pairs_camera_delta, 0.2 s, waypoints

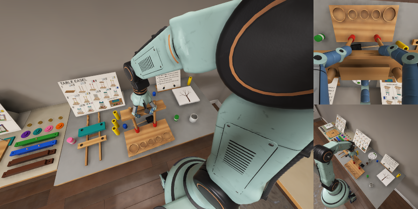R -71 36 569, 0 64 77, -99 -13 10, 71, tips 0 -39 146, 32 17 146, -48 25 146. Base. Head -17 53. Camera 1562, 0 -61 -79

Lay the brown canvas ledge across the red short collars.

position x=+0 y=+28 z=+36 rotation rx=+0.0 ry=-0.3 rz=-0.1 grip=-15 thumb thumb_x=+0 thumb_y=+2 thumb_z=-1 index index_x=-3 index_y=+1 index_z=+0 middle middle_x=+11 middle_y=-4 middle_z=+0 | base forward=+0 left=+0 turn_left=+0.0 | head pan=+0.1 tilt=+0.0
